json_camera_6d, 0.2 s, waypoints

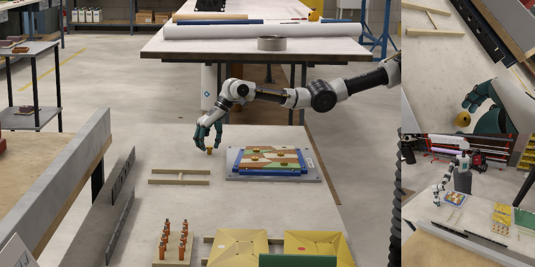R 31 44 2319, 0 96 27, -89 12 -44, 36, tips 15 21 125, 23 72 126, 7 73 126, -10 40 66, -22 39 59. Base. Camera 1473, 1 -96 -27
{"arm": {"position": [0.031, 0.044, 2.319], "rotation": [0.459, 0.241, -0.855, -0.889, 0.120, -0.443], "gripper": 0.036, "thumb": [0.015, 0.021, 0.125], "index": [0.023, 0.072, 0.126], "middle": [0.007, 0.073, 0.126], "ring": [-0.010, 0.040, 0.066], "little": [-0.022, 0.039, 0.059]}, "base": [0.000, 0.000, 0.000]}

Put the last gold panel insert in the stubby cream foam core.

{"arm": {"position": [0.031, 0.042, 2.319], "rotation": [0.466, 0.240, -0.851, -0.885, 0.120, -0.450], "gripper": 0.029, "thumb": [0.015, 0.027, 0.125], "index": [0.023, 0.066, 0.126], "middle": [0.007, 0.067, 0.126], "ring": [-0.010, 0.040, 0.065], "little": [-0.021, 0.039, 0.059]}, "base": [0.000, 0.000, 0.000]}
